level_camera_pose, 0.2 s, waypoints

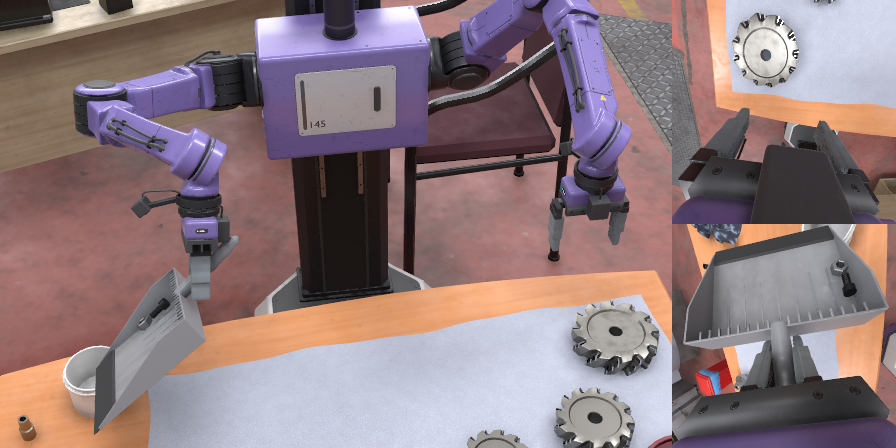R -255 1049 1072, -6 90 -43, -24 41 88, 26. L 384 1100 1222, 0 100 0, -99 0 -11, 94. Camera 2031, -2 65 76, 100 4 0
R436762518494590457476541588026 L596775556500600500401500489094

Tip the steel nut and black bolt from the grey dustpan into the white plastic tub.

R431757515504593463479537591016
